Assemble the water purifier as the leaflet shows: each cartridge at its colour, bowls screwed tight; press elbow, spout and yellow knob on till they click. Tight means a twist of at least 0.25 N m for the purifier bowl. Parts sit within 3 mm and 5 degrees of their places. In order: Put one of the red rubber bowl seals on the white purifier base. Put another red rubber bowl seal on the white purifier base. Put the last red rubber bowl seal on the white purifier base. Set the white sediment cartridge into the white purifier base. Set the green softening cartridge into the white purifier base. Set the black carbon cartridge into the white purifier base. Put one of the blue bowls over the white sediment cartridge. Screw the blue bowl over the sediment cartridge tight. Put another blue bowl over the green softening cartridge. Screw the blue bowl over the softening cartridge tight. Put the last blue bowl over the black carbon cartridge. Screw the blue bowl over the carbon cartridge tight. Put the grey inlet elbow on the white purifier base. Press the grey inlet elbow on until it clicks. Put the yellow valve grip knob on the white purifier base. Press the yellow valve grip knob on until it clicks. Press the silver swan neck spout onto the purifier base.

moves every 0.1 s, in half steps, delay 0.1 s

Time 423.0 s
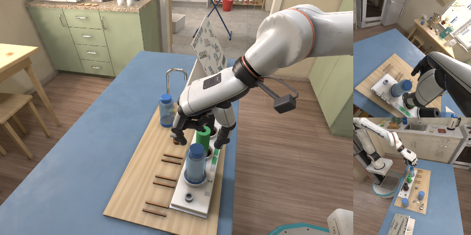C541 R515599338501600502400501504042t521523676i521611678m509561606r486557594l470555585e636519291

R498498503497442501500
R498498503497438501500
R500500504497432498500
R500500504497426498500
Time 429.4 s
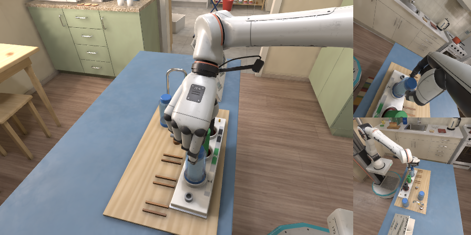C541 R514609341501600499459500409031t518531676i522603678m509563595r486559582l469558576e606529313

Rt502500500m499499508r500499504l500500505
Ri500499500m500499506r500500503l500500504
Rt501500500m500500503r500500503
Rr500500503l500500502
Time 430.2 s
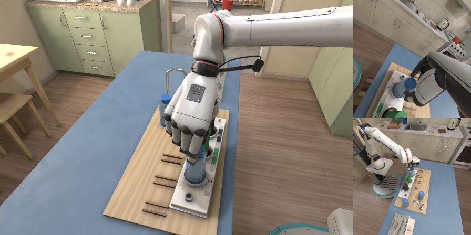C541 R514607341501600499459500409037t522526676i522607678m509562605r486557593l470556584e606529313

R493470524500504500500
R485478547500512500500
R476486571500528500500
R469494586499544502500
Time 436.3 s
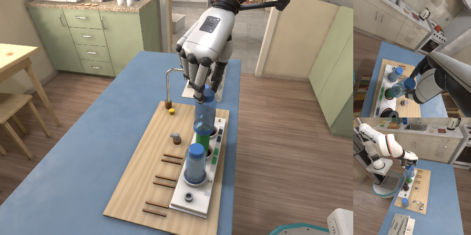C541 R520580365501600500436501423021t522537677i522595678m509564589r486560580l469559572e609531320

R504506498
R505514496
R504522498
R501532498
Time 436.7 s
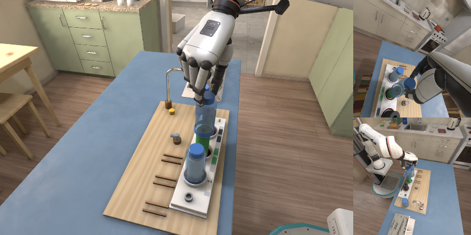C541 R520583364501600500436501423021t522537677i522595678m509564589r486560580l469559572e609530320

R501548498
R501562498
R503564499
R503560499
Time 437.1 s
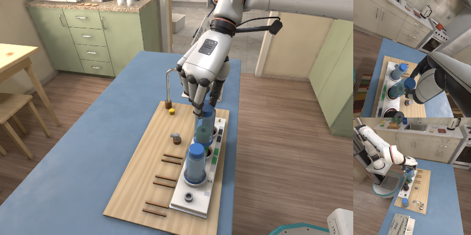C541 R520597364501600500436501423021t522537677i522595678m509564589r486560580l469559572e610530319

R503544499
R503528499
R503512499
hold
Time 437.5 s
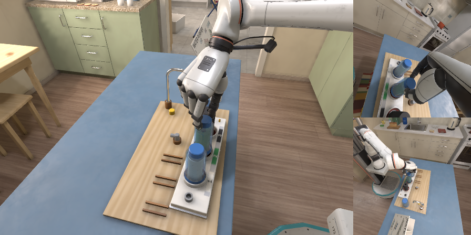C541 R520604364501600500436500423021t522537677i522595678m509564589r486560580l469559572e609530319

hold
hold
hold
R501502498
R501508498
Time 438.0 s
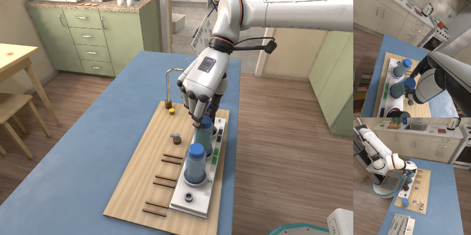C541 R520604364501600500436501423021t522537677i522595678m509564589r486560580l469559572e610530319

R501512498
R501512498500504500500
R501508498500528500500
R501506498499556502500
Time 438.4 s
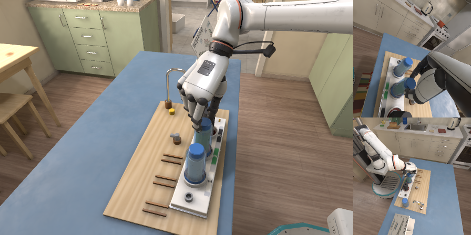C541 R520606364501600500430501429021t521537677i522595678m509564589r486560580l469559572e611529318

R504504498501568503500
R504502498502568501500
R504502498502568501500t504511497i501491498
R504500498501568503500
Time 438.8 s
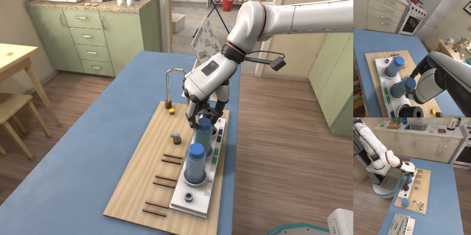C541 R520607364502600499404502472021t520537676i522595678m509564589r486560580l469559572e622523307

R504500498502568504500
R502500497503568502500
R502500497502568501500
R502500497503566502500
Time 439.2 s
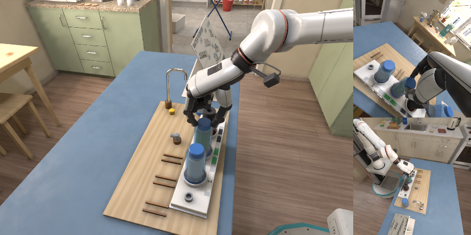C541 R520607364501600499403501523021t522538676i522596678m509564589r486560580l469559572e630520297

R502500497504562500500
R502500497503560499500
R502502497503558499500
R502502497503562499500
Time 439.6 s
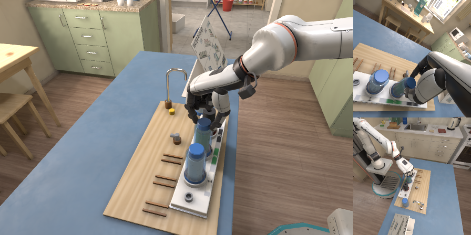C541 R520607364500600500423500563021t522539676i522597678m509564589r486560580l469559572e634519292

R502502497501566498500
R501502498501570498500t502508499
R501502498501570498500
R501502498501570498500
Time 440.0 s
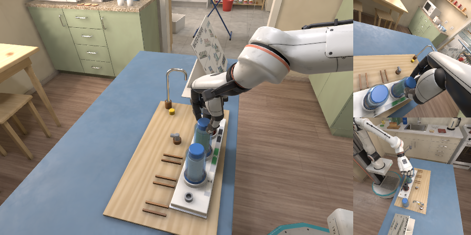C541 R520607364499600500463500593020t523539676i522597678m509564589r486560580l469559572e630520293

R501502498499570497500
R501504498499570497500
R501504498499568497500
R501502498499568497500
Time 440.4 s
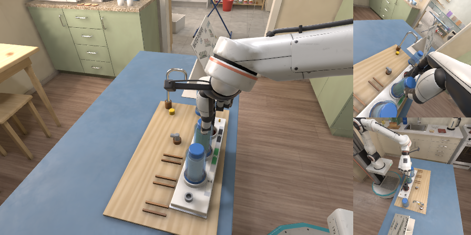C541 R520607364499600500515500599021t523539676i522597678m509564589r486560580l469559572e617522297

R501504498499568497500
R501504498499568497500t500509498i501488498
R503504499498568496500
R503502499498568496500
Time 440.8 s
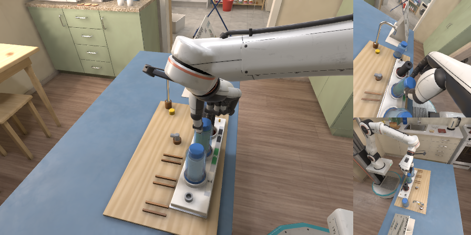C541 R520607364499600501562500578021t523538676i522596678m509564589r486560580l469559572e602528302

R503504499497568498500
R502504497498568499500
R502504497498568499500
R501504498498548499500
